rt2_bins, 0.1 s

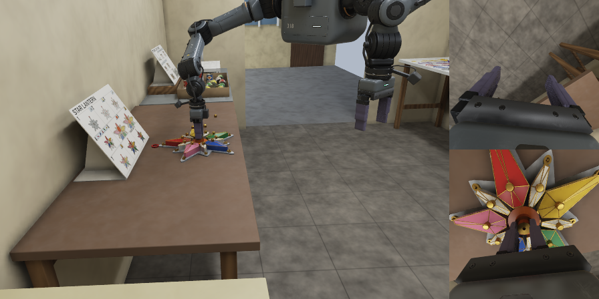R 458 -238 51, 0 0 -100, -68 -73 0, 25. L 300 450 244, 0 0 -100, 100 0 0, 94. Base. Camera 1136 923 545, -53 -75 -39, -81 58 -4

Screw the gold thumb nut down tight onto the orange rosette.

0 128 128 128 128 128 86 255 128 128 128 128 128 128 0 128 128 128
